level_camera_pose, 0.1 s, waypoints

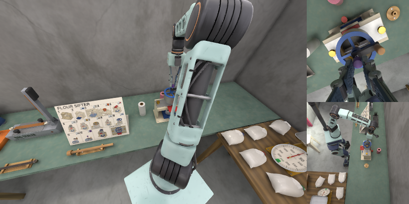R 131 403 550, 0 99 -16, 100 0 3, 19. Base. Camera 728, 0 73 69, 100 0 0
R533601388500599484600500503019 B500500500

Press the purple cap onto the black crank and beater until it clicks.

R533601388500599484600500503008
